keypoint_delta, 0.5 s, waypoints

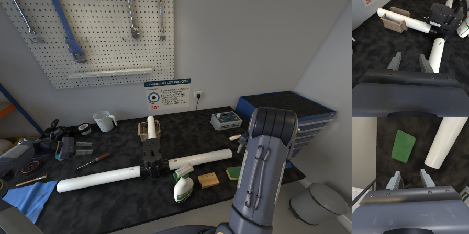R 406 617 444, -3 100 -3, -56 0 83, 55. L -484 556 443, 70 57 44, 53 0 -85, 50. Base. Camera 745, 0 61 80, 100 0 0

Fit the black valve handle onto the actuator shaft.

R502501501 L502499501 B499388498
